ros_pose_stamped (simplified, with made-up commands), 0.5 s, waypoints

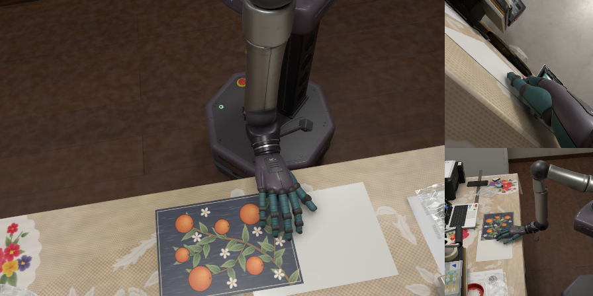R 482 339 729, 46 36 -81, 51 64 58, 14, tips 69 88 87, 30 113 118, 5 120 125, -20 109 121, -42 95 104. Camera 742 447 1530, -35 -35 -87, -60 80 -8
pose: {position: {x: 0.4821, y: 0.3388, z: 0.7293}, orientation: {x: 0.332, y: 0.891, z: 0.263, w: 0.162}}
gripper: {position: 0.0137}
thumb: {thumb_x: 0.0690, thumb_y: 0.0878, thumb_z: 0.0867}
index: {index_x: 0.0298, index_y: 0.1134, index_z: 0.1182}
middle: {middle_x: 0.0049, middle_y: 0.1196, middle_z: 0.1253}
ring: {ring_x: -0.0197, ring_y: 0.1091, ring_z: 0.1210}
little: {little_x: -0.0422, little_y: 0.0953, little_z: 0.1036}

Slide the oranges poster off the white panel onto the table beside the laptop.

pose: {position: {x: 0.5649, y: 0.2390, z: 0.7230}, orientation: {x: 0.340, y: 0.894, z: 0.244, w: 0.159}}
gripper: {position: 0.0010}
thumb: {thumb_x: 0.0684, thumb_y: 0.0875, thumb_z: 0.0864}
index: {index_x: 0.0283, index_y: 0.1081, index_z: 0.1198}
middle: {middle_x: 0.0040, middle_y: 0.1076, middle_z: 0.1303}
ring: {ring_x: -0.0190, ring_y: 0.1070, ring_z: 0.1220}
little: {little_x: -0.0415, little_y: 0.0948, little_z: 0.1040}
